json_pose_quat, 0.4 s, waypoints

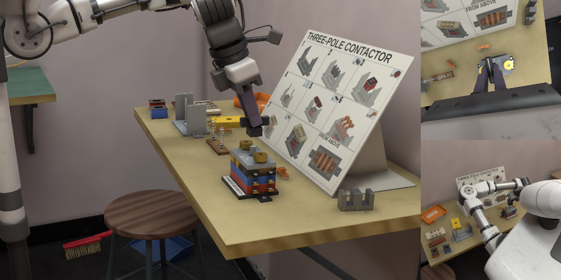R 485 -466 137, 32 -13 -94, -38 -93 0, 13. Base. Camera -180 -1173 424, 59 74 -32, 78 -62 0
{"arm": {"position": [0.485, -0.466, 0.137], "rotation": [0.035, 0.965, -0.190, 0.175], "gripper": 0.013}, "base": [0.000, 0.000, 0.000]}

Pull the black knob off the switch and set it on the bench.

{"arm": {"position": [0.552, -0.417, 0.133], "rotation": [0.055, 0.944, -0.273, 0.177], "gripper": 0.000}}
